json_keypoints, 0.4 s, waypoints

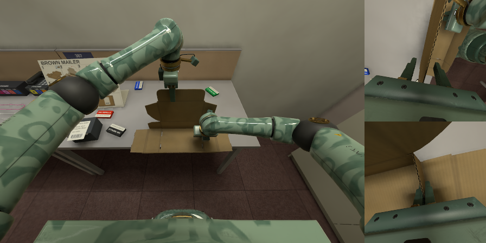R 506 -110 767, 33 0 -94, 1 -100 0, 3. L 559 39 1009, 1 0 -100, -100 -1 -1, 45. Base. Head 0 52. Camera 149 0 1343, 62 0 -78, 0 -100 0
{"right": {"points": [465.6, -110.4, 880.4, 505.5, -98.6, 767.3, 505.7, -121.4, 767.3]}, "left": {"points": [558.4, 38.4, 1129.0, 527.0, 38.4, 1008.8, 591.9, 38.9, 1009.3]}, "base": [0.0, 0.0, 0.000], "head": [-0.001, 0.901]}

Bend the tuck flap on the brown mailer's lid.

{"right": {"points": [466.2, -110.6, 869.2, 505.7, -97.3, 755.9, 505.9, -123.1, 755.9]}, "left": {"points": [561.8, 38.5, 1127.5, 530.4, 38.3, 1007.2, 595.3, 38.9, 1007.8]}}
